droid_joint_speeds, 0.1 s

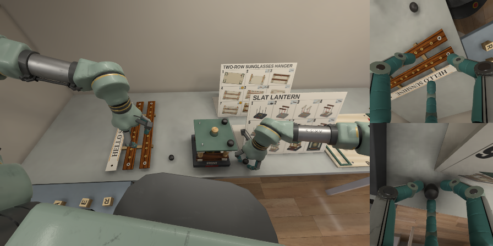R joints 83 47 -114 115 -130 78 -36, 409 -238 818, -1 0 -100, -6 -100 0, 35, tips 0 -24 147, 22 13 146, -22 13 147. L joints 119 51 -125 134 -108 83 -117, 362 236 999, -1 0 -100, -98 -19 0, 62, tips 0 39 147, 34 -19 147, -34 -19 146. Torso joints 399. Base. Head 8 50. Camera 102 11 1429, 63 9 -77, 14 -99 0

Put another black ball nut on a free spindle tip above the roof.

[0.00, 0.00, 0.00, 0.00, 0.00, 0.00, 0.00, 0.94, 0.000, -0.015, 0.001, -0.015, -0.010, 0.002, -0.015, 0.015, 0.002, 0.00, 0.00, 0.00, 0.00, 0.00, 0.00, 0.00, 0.57, 0.000, 0.000, 0.000, 0.000, 0.000, 0.000, 0.000, 0.000, 0.000, 0.000, 0.000, 0.000, 0.00, 0.00, 0.00]
